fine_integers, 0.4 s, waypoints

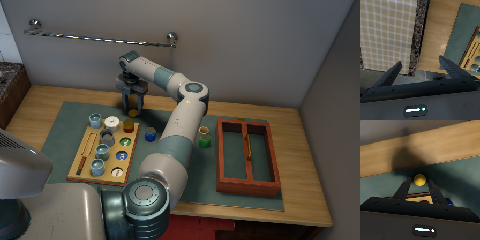R 732 -312 45, 0 0 -100, -61 -79 0, 58. L 648 275 280, 0 0 -100, 0 -100 0, 128. Base. Camera -227 -185 1015, 64 -24 -73, -27 -96 8
73202,-31157,4457,29712,-10123,-49,5847,64787,27467,28025,-31405,-4,31,12800,0,0,0

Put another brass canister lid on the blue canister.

73168,-31181,2227,29707,-10122,-50,5847,64800,27474,28008,-31406,-3,39,12800,1,-2,2
